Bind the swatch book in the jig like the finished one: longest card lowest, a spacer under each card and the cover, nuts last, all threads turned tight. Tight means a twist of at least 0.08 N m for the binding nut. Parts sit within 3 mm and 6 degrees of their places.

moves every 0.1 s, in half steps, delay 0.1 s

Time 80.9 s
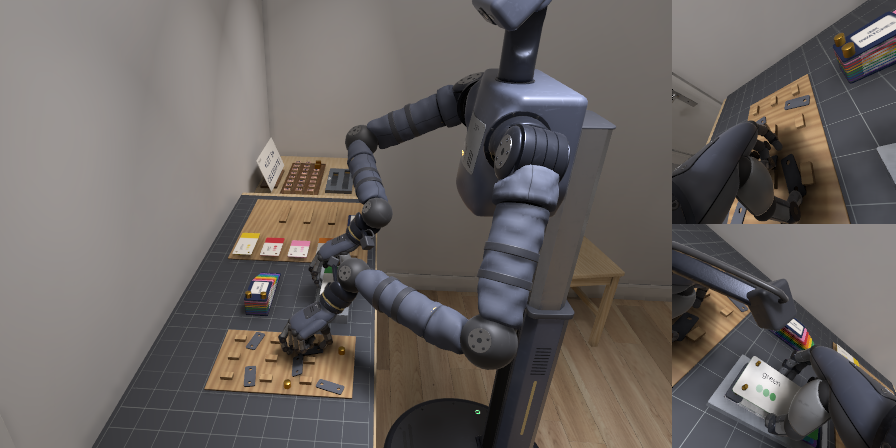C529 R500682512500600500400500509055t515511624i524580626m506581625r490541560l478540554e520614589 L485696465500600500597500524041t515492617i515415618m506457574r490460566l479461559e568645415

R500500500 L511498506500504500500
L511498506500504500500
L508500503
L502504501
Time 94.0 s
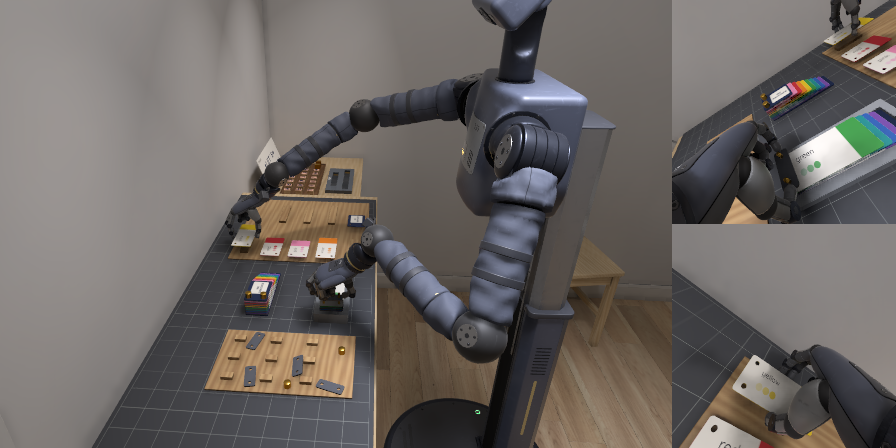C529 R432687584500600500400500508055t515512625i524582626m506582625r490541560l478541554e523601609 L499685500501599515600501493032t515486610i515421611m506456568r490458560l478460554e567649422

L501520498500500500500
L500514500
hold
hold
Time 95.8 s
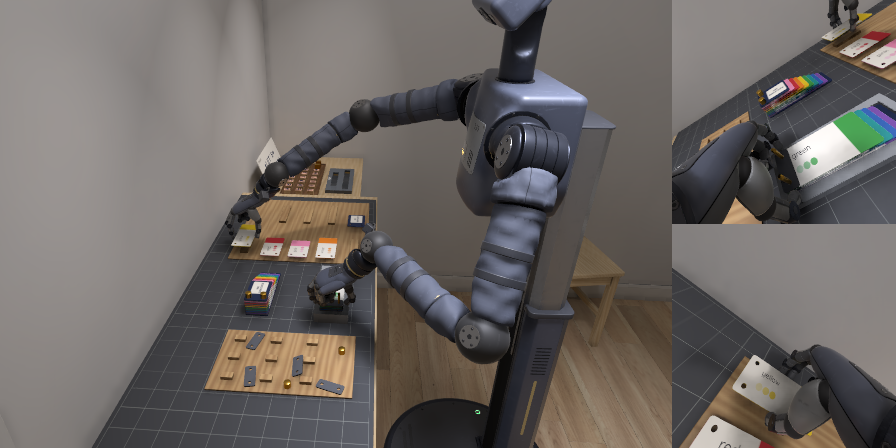C529 R432687584500600500400500508055t515512625i524582626m506582625r490541560l478541554e523601609 L499688500501599516600500492041t515492617i515415619m506457574r490459565l478460558e568649422

R513486485 L477472488498480499500r500501501l500501501
R523474474 L460474480495464496500
R536462461 L446482471493450496500e470510547
R549460449 L439490467493442496500l501500501e465510554
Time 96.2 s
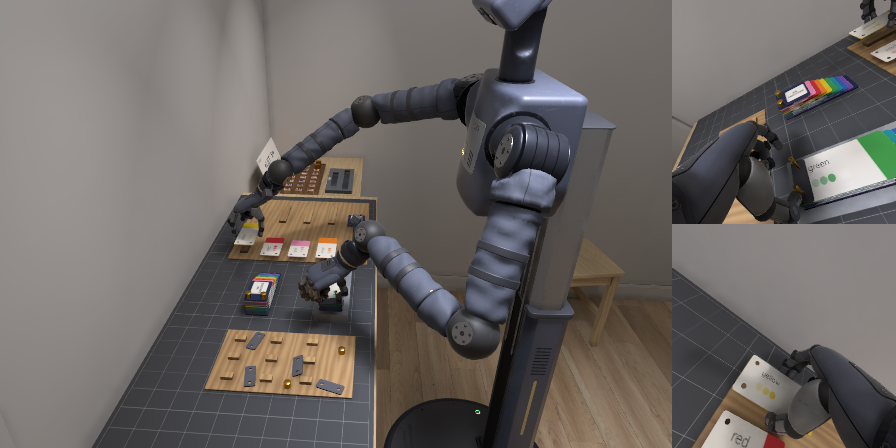C529 R436683579500600500400500508055t515512625i524582626m506582625r490541560l478541554e524599612 L493682496500599513599499512042t515492617i515415619m506457574r490460566l478461559e565650426

R559464437 L437494466493440496500e463508561
R568476428 L437494466493440496500e459502564
R572488423 L437496466492440497500e455496565
R573496421501498498500 L437500466492438497500e451490564
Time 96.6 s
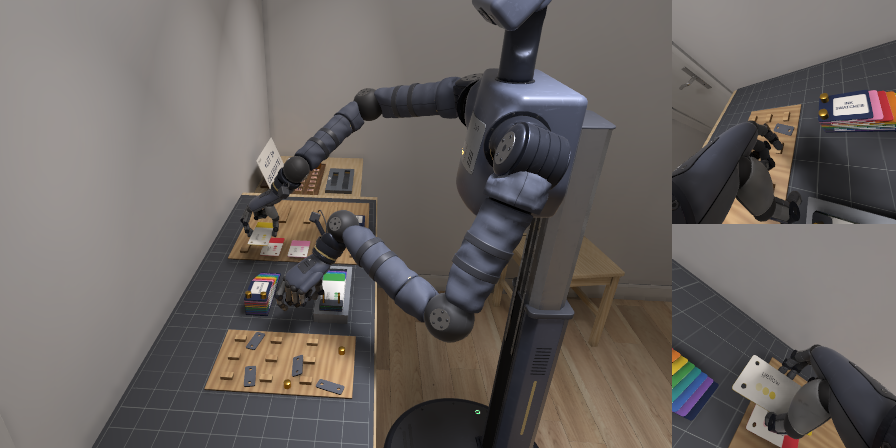C529 R450676565499600500400499508055t515512625i524582626m506582625r490541560l478541554e526595617 L479681488498600508584497555042t515492617i515415619m506457574r490460566l479461560e557652439

R570500422 L437502466493438496500e446482562
R570500422 L437504466493440496500
R572502423e487512475 L437510466493442496500
R575500422e484514467 L444514471494450498500
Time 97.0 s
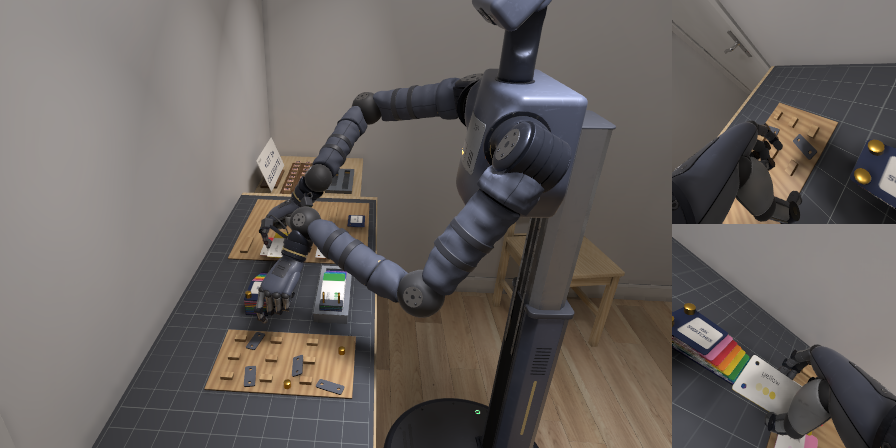C529 R466676548500600500400500507055t515512625i524582626m506582625r490541560l478541554e525597615 L465682480499600503550498587042t515492617i515415619m506457574r490460566l479461560e545648453

R572500423e483518463 L454516474496466499500
R572500423e483522456 L463514477496482499500
R575500422e481520449 L474510483
R572500423e483524444 L484508490
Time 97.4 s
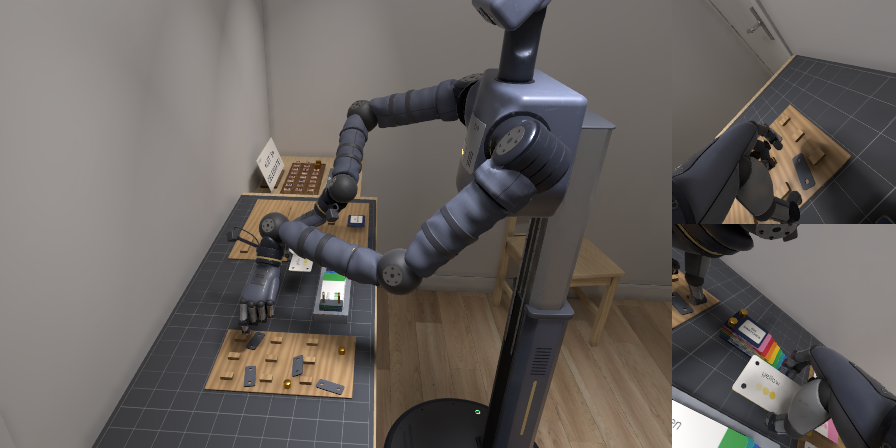C529 R482676531500600500400500507055t515512625i524582626m506582625r490541560l478541554e522601607 L455685475501600500529500596042t515492617i515415619m506457574r490460566l479461560e535640461

R568500428e486528442
R559504437e489526446
R548510451
R535510465
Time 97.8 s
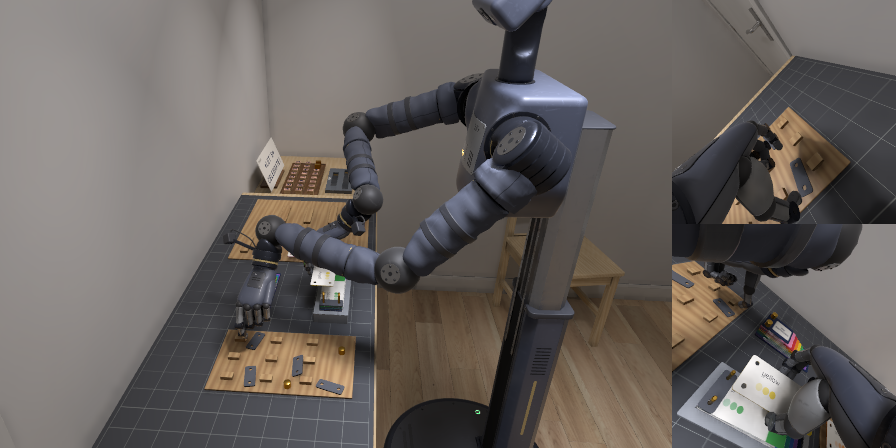C529 R496676516500600500400500507055t515512625i524582626m506582625r490541560l478541554e518607594 L454686474500600500529500596042t515492617i515415619m506457574r490460566l479461560e533640462

R520508479
R510506489500498500500
hold
hold
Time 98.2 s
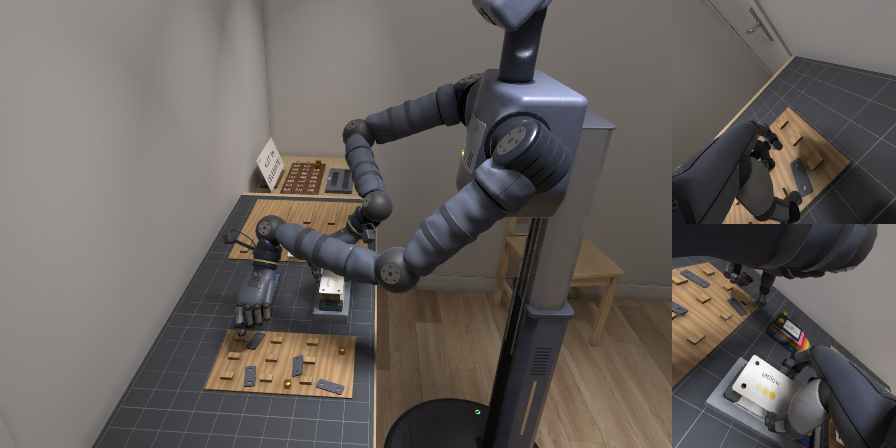C529 R500678512500600500400500507055t515512625i524582626m506582625r490541560l478541554e518610589 L454686474500600500529500596042t515492617i515415619m506457574r490460566l479461560e534640462

hold
R499502502 L503508499
R499504502500502500500 L503518499502502501500
R500506500 L504526499502504501500
R501506498 L504528499
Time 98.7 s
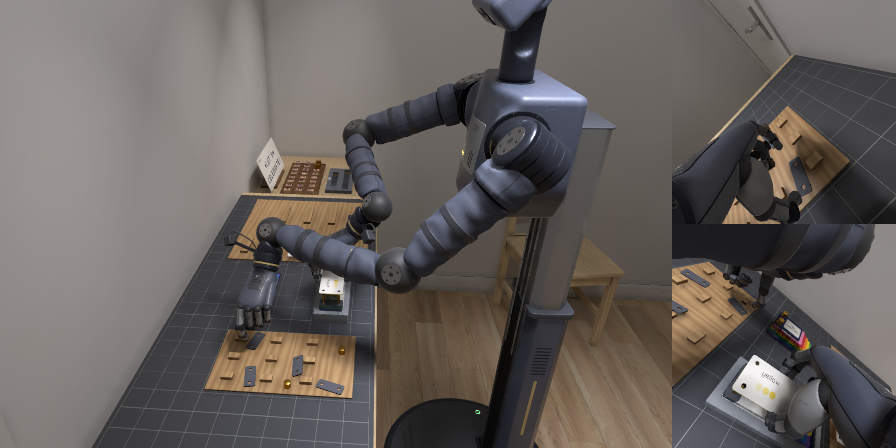C529 R500678512500600500400500507055t515512625i524582626m506582625r490541560l478541554e518610589 L454688474500600500530500596042t515492617i515415619m506457574r490460566l479461560e534640461

R500506500 L504530499500502500500
R500508500 L504530499
L503526499
L502520501
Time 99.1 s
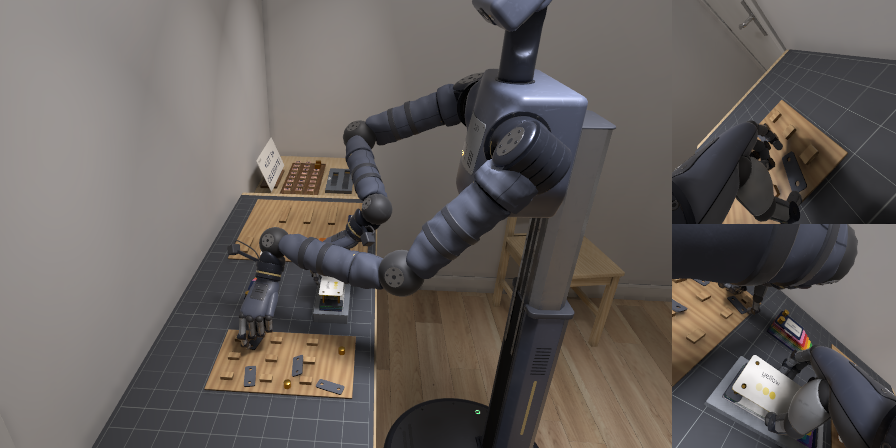C529 R500680512500600500400500507055t515512625i524582626m506582625r490541560l478541554e519611589 L455694474500600500531500595042t515492617i515415619m506457574r490460566l479461560e536641461

R500500500 L499514502
L502514501
L502514501
hold
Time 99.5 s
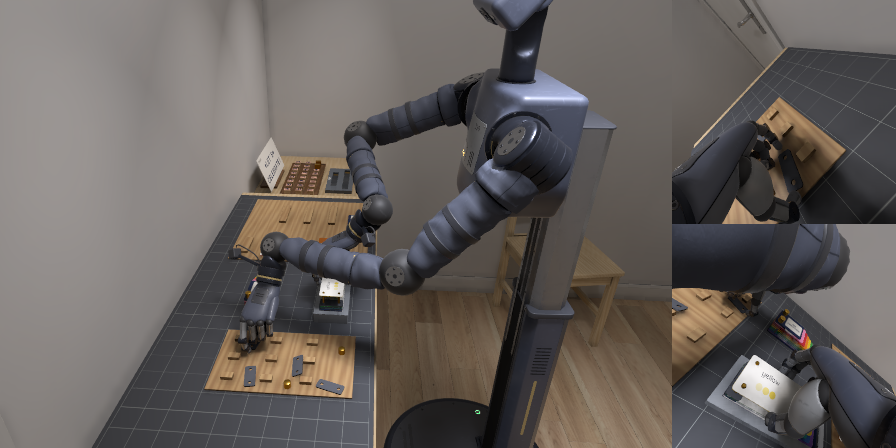C529 R500680512500600500400500507055t515512625i524582626m506582625r490541560l478541554e519611589 L455696474499600500531500595041t514491617i515414618m506457574r490460566l479461560e536641462

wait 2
Li501501500
R496500499 Lt502501501
hold
Li501502500
hold
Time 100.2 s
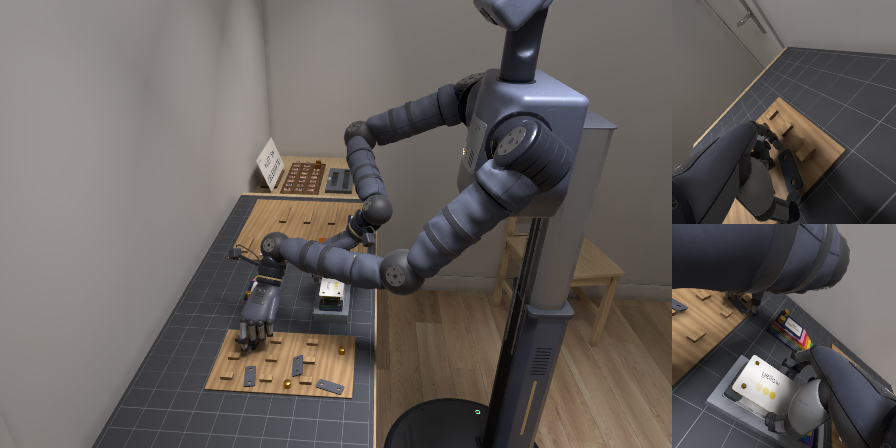C529 R500680512500600500400500507055t515512625i524582626m506582625r490541560l478541554e519611589 L455696474500600501531499595041t514491617i515414618m506457574r490460566l479461560e536641462

Lt502502501
Lt501499497i500505494
R496502499 Lt501496493i500506493
R496504501 Lt501495493i500504493
R498508499 Lt501495493i500503495
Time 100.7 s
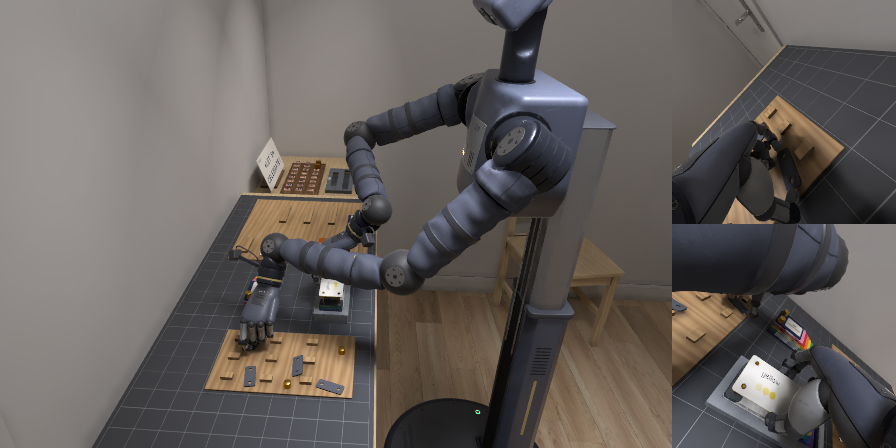C529 R500680512500600500400500507055t515512625i524582626m506582625r490541560l478541554e519611589 L456698474500600501531499595035t515489612i515420612m506457574r490460566l479461560e536642462

R500510500 Lt500498501i500501500
Lt500498501i500503500m500500497r500500498l500500498
Lr500500497
Lt500497498i501504497m500500497r500500497l500500497
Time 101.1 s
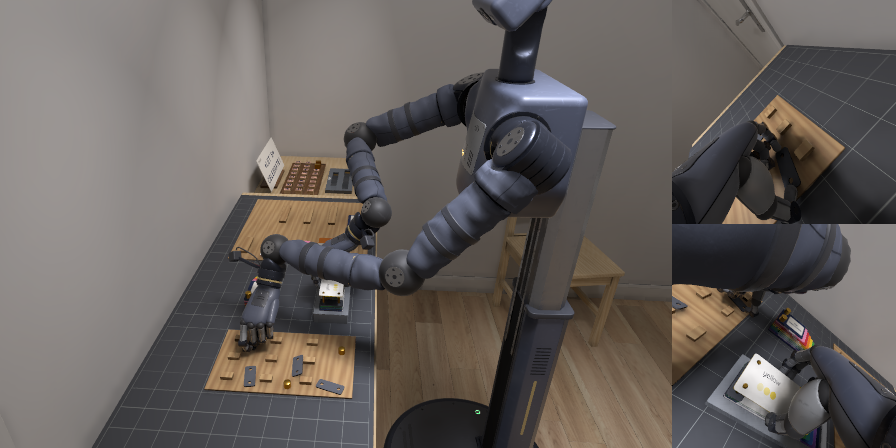C529 R500682512500600500400500507055t515512625i524582626m506582625r490541560l478541554e519612588 L456698474500600501531500595033t515486611i515421610m506457573r490460565l479461559e536642462

Rt502506499i499498499r500501499 Li501503498m500500497r500500497
Lm500500497l500500498
Lm500500497r500499498l500499498
Lr500499498
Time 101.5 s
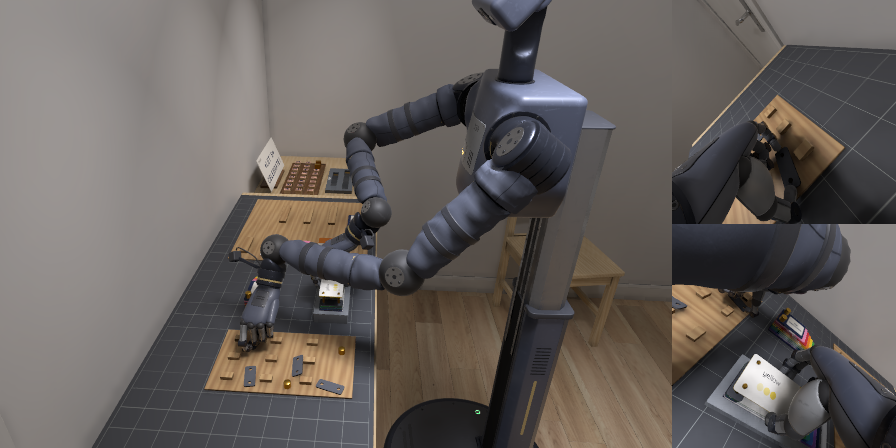C529 R500682512500600500400500507055t516512624i523581625m506582625r490542559l478541554e519612589 L455698474500600500531500595033t516486609i516421609m506457569r490460562l479460556e536642462

hold
hold
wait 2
R502500501
hold
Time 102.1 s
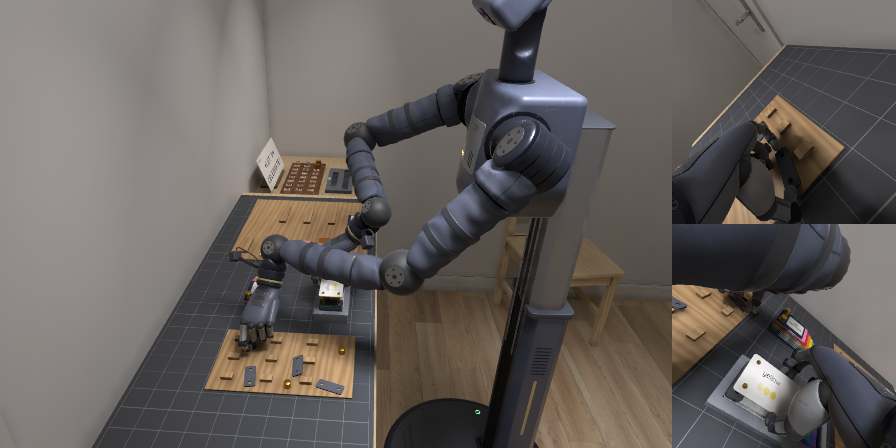C529 R500682512500600500400500507055t516512624i523582625m506582625r490542559l478541554e519612589 L456698474500600500531500595033t516486609i516421609m506457568r490459560l478459555e536642462

hold
Rt500506500m500498500
hold
L500498500
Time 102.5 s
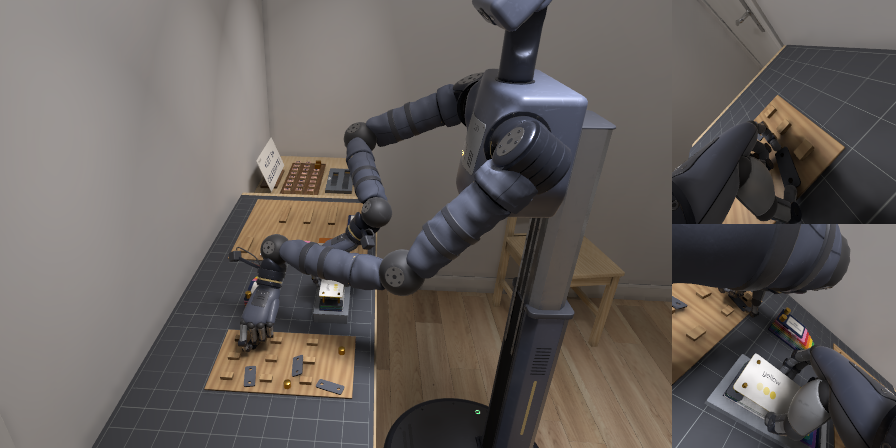C529 R500682512500600500400500507055t516512624i523582625m506582625r490542559l478541554e519612589 L456698474500600500531500595033t516486609i516421609m506457568r490459560l478459555e536642462

R503498499499500497500 L500494500
R503500499 L500490500
R500502500 L500486500
L500482500
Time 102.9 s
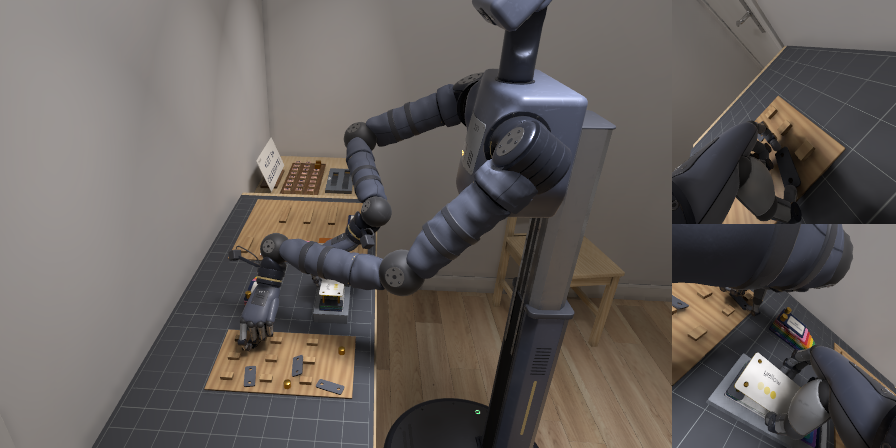C529 R500682512501600500400501507055t516512624i523582625m506582625r490542559l478541554e519612589 L455697474500600500531500595033t516486609i516421609m506457568r490459560l478459555e536642462

L500478500
L500474500
L500472500
L500476500
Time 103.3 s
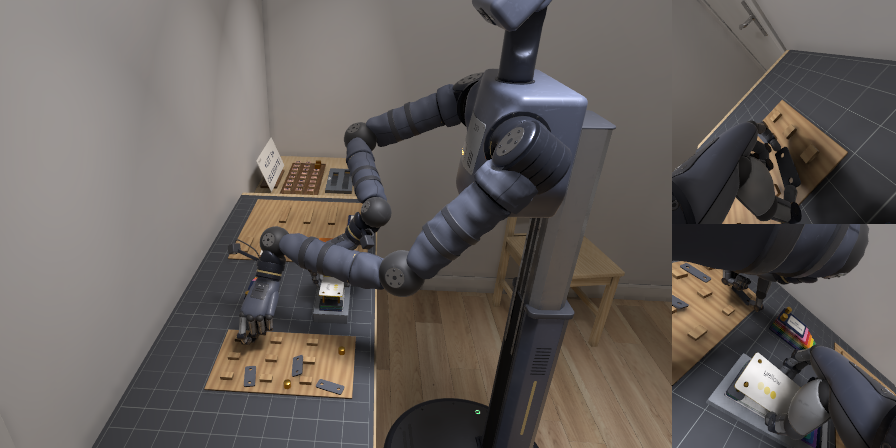C529 R500682512501600500400501507055t516512624i523582625m506582625r490542559l478541554e519612589 L455692474500600500531500595033t516486609i516421609m506457568r490459560l478459555e536642461

L501488498
hold
hold
hold
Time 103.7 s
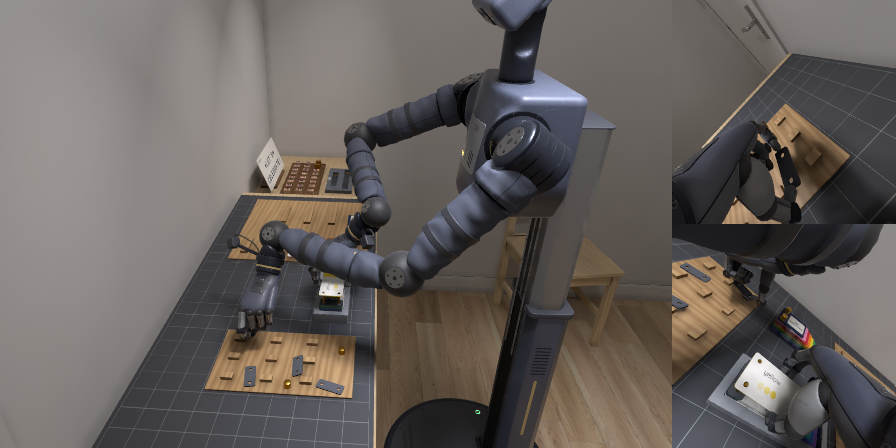C529 R500682512501600500400501507055t516512624i523582625m506582625r490542559l478541554e519612589 L455689474500600500531500595033t516486609i516421609m506457568r490459560l478459555e536641461

R503500499501500503500
hold
R503502499t499505500i500498501m500497500
R500504500
hold
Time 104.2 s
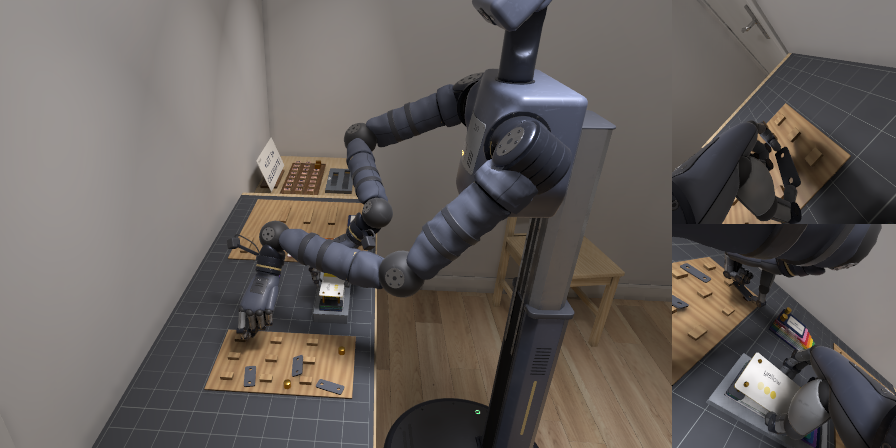C529 R500682512500600500400500507055t515512624i523582625m506582625r490542559l478541554e519613588 L455689474500600500531500595033t516486609i516421609m506457568r490459560l478459555e536641461

hold
hold
R500504500
R500510500
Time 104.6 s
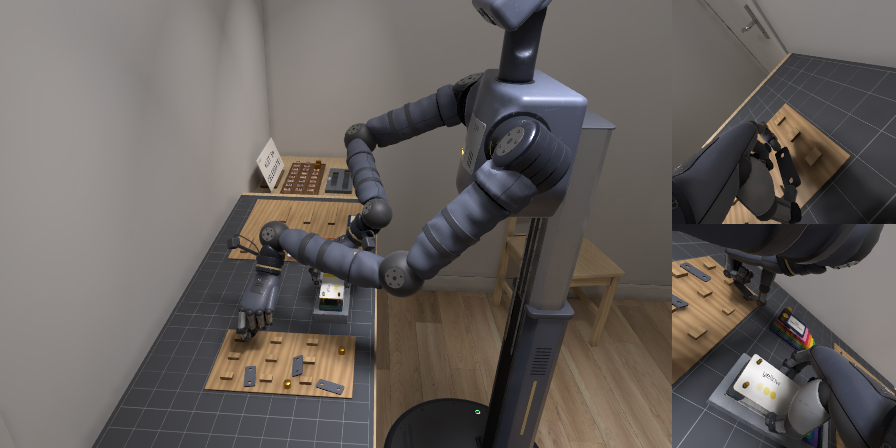C529 R500683512500600500400500507055t515512624i523582626m506582626r490542559l478541554e519613588 L455689474500600500531500595033t516486609i516421609m506457568r490459560l478459555e536641461

R500516500e501502496
R500518500e501504496
R500516500e503508497
R500512500e503506499
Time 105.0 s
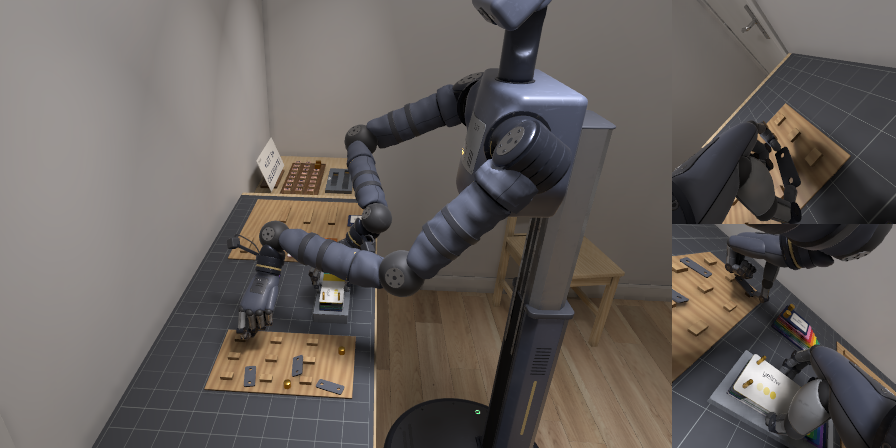C529 R500686512500600500400500507055t515512624i523582626m506582626r490542559l478541554e520614588 L455689474500600500531500595033t516486609i516421609m506457568r490459560l478459555e536641461

R500506500e500500500
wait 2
Rt501503500i500499500m500498500
Rt501500500i500500501m500499500
Rt500498500i500502500m500502500
Rt500497500i500503500m500503500
Rt500496500i500504500m500504500
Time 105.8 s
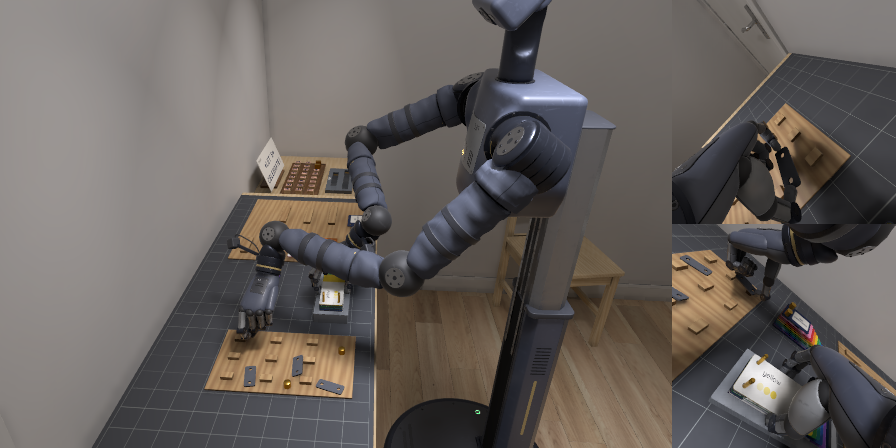C529 R500687512500600500400500507057t515511624i523583626m506583626r490542559l478541554e520614587 L456689474500600500531500595033t516486609i516421609m506457568r490459560l478459555e536641461

Rt500495500i500504500m500505500r500500502l500500501
Rr500498503l501499503
Ri500501499r500499505l501499504
Rl501499503 L503496503
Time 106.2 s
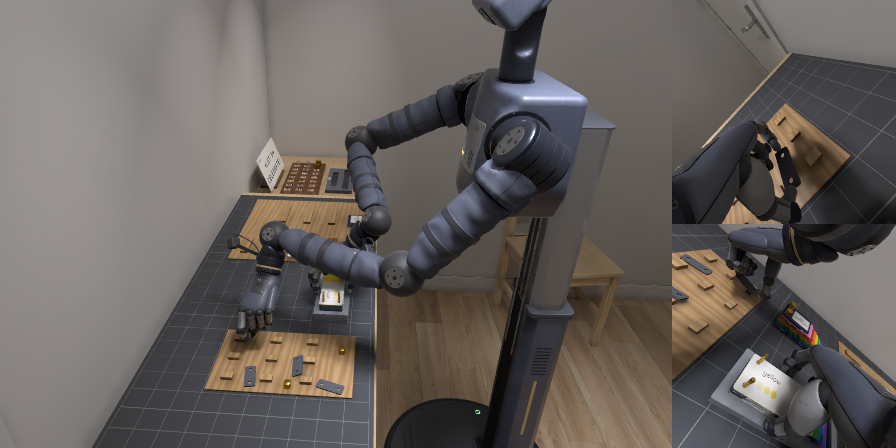C529 R500687512500600500400500507066t515506624i523587626m506588626r490541561l478540556e520614587 L455689474500600500531500595033t516486609i516421609m506457568r490459560l478459555e536641461

Rr500500502l500500502 L513490506
R499490502r500500502l500500501 L523482512500508500500
R500476506 L530472516500522500500
R500470525 L539466523500538500500e531522458
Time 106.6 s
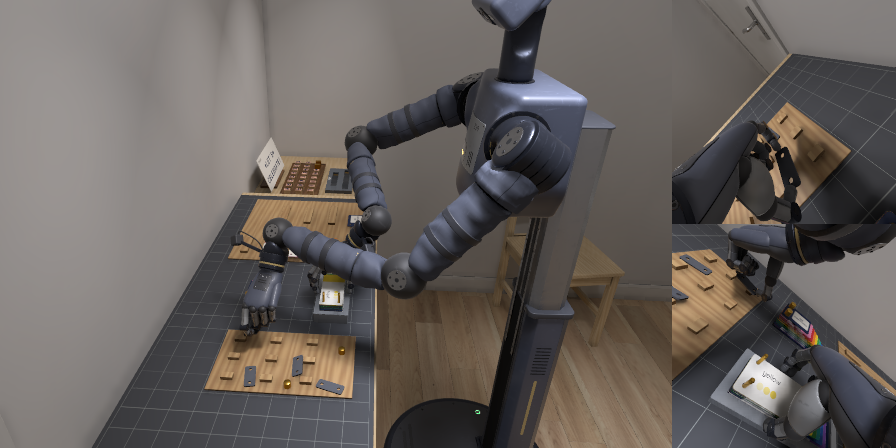C529 R500687512500600500400500507067t515506624i523587625m506588626r490540565l479539559e520614588 L458687475500600500534500594033t516486609i516421609m506457568r490459560l478459555e538643460

R497476552 L548464527500554500500
R493484578e513472574 L555468531500562500500
R493492597e523468588 L560474535500562500500
R492496605e533468596 L562484536501562498500
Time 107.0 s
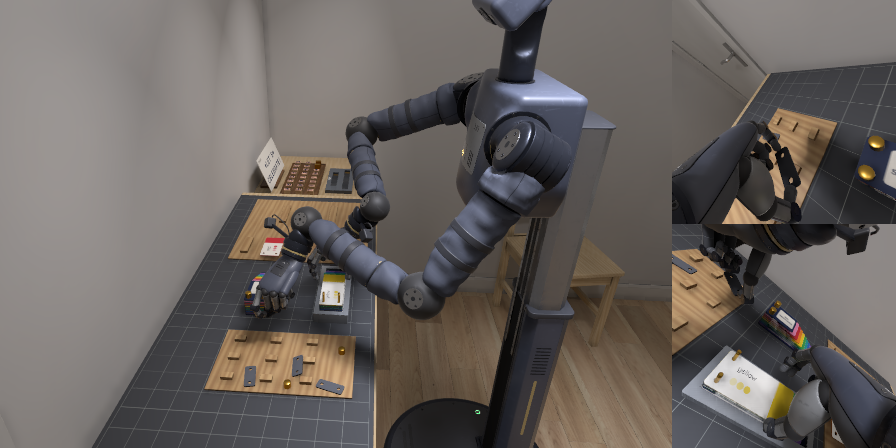C529 R499681523500600500400500507067t515505624i523587625m506588626r490540566l479539559e521609599 L468680481500600500566500575033t516486609i516421609m506457568r490459560l478459555e546648449

R494498608e542468594 L562494536501564498500
R494500606e550468591 L562498536500564500500
R492500605e556468584 L562498536500562500500
R492504605e561470577 L563500534501560498500
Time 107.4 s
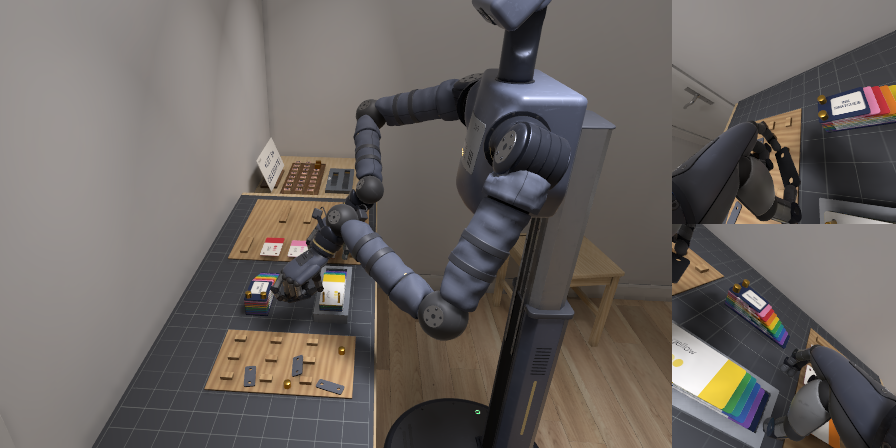C529 R497681546500600500400500507067t515505624i523587625m506588626r490540566l479539559e530602619 L482677489500600500593500536033t516486609i516421609m506457568r490459560l478459555e554650437

R492508605e563470570 L559504532503558499500
R493516597e559476558 L552506528502544501500
R494522582e549486542 L541510522500522500500
R496524562e535494527 L527510515
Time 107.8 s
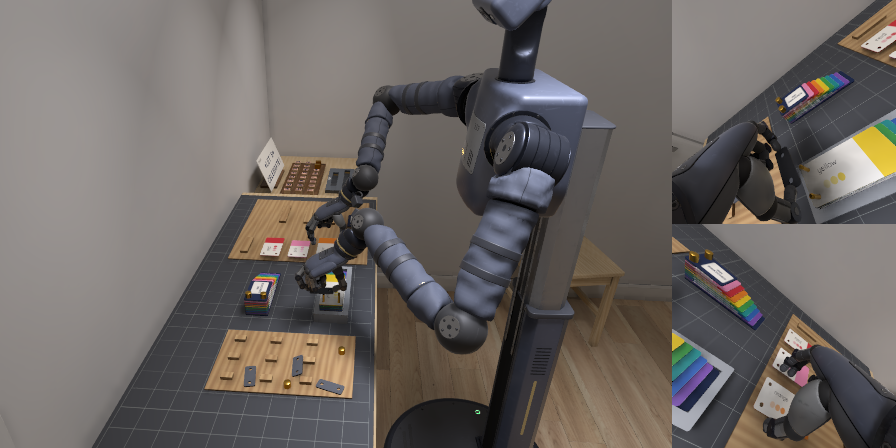C529 R496683569500600500400500507067t515505624i523587625m506588626r490540566l479539559e543596635 L495678496500600500600500495033t516486609i516421609m506457568r490459560l478459555e560649427

R496522543 L516508510
R498516525 L509504505
hold
R500500500 L500500500
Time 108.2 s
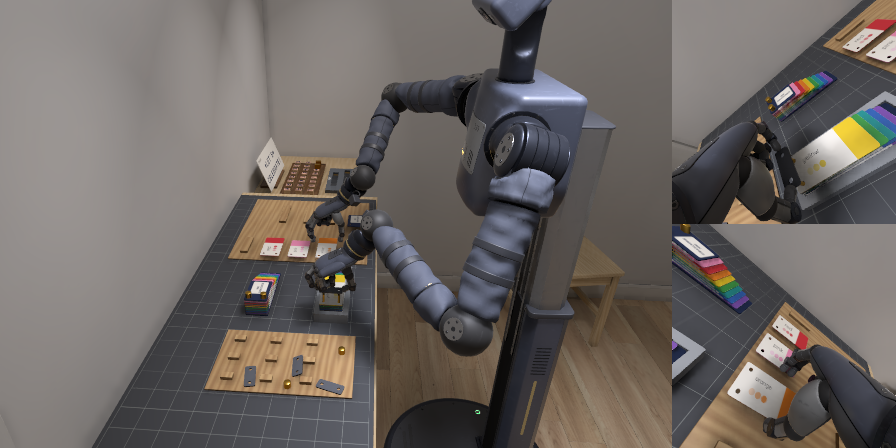C529 R495687579500600500400500507067t515505624i523587625m506588626r490540566l479539559e549595639 L499680499500600500600500492033t516486609i516421609m506457568r490459560l478459555e562650427

hold
hold
R501510498 L500502500
R501520496 L501504498
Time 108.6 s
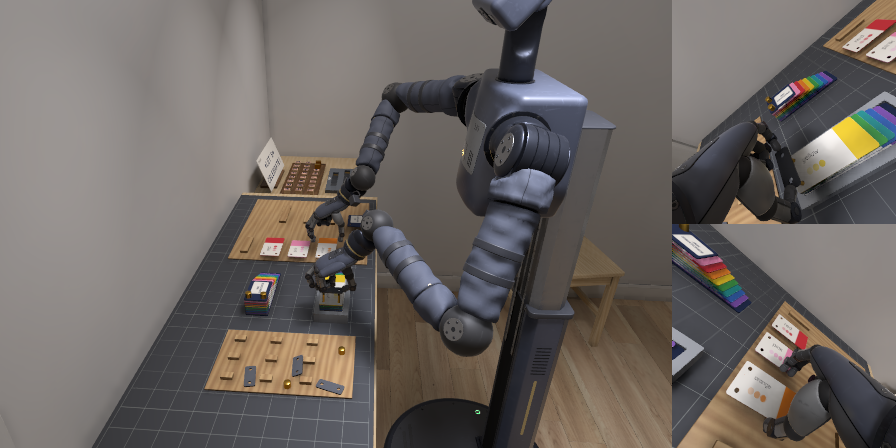C529 R495688579500600500400500507067t515505624i523587625m506588626r490540566l479539559e549595639 L499680499500600500600500492033t516486609i516421609m506457568r490459560l478459555e562650428

R501524498 L501506498
R500524500 L501506498
R500520500 L500508500
R500514500 L500508500
